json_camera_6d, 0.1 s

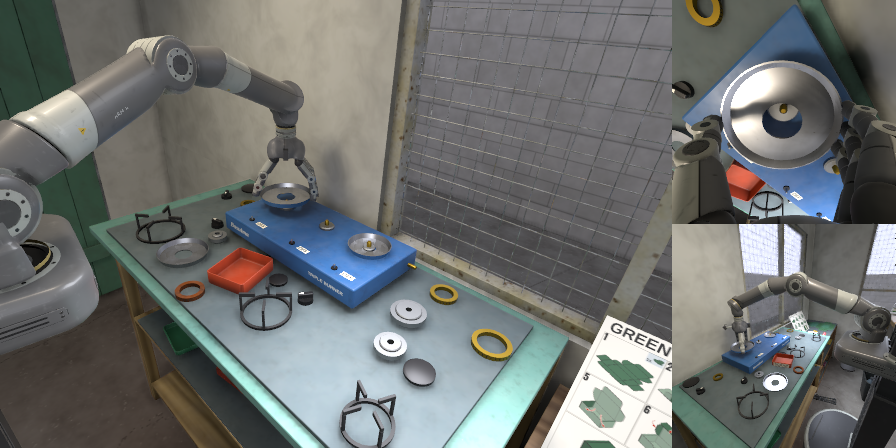R -154 -105 1237, -4 88 47, 100 0 10, 152, tips 0 -95 174, 30 81 178, 0 89 178, -30 81 178. Base. Camera 1515, 5 -88 -48
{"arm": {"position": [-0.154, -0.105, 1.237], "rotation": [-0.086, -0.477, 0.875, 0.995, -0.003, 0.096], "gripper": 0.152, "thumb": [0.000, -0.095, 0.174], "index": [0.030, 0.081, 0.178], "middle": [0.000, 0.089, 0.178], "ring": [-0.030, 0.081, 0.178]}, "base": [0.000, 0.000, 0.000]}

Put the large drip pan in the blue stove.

{"arm": {"position": [-0.154, -0.106, 1.247], "rotation": [-0.062, -0.486, 0.872, 0.997, 0.004, 0.074], "gripper": 0.145, "thumb": [0.000, -0.079, 0.180], "index": [0.030, 0.071, 0.180], "middle": [0.000, 0.084, 0.180], "ring": [-0.030, 0.072, 0.180]}, "base": [0.000, 0.000, 0.000]}
